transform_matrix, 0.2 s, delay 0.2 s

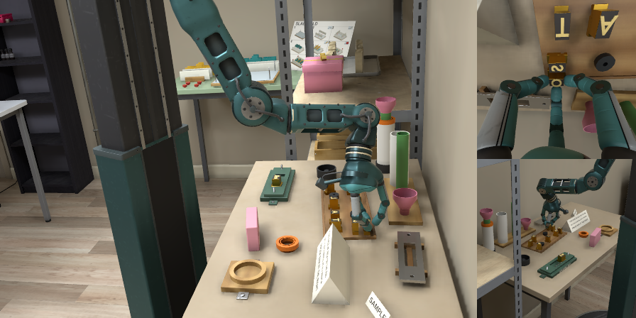R 411 201 41, 19 10 -98, 3 99 11, 18, tips 0 -22 153, 19 11 152, -7 4 153. Base. Camera 850 -805 647, -59 72 -36, 79 60 -10
matrix: -0.982 0.031 0.187 0.411 0.050 0.994 0.098 0.201 -0.183 0.105 -0.977 0.041; gripper: 0.018; thumb: 0.000 -0.022 0.153; index: 0.019 0.011 0.152; middle: -0.007 0.004 0.153
base: 0.000 0.000 0.000

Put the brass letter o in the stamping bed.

gripper: 0.000; thumb: 0.000 -0.012 0.148; index: 0.007 0.004 0.147; middle: 0.004 -0.002 0.145
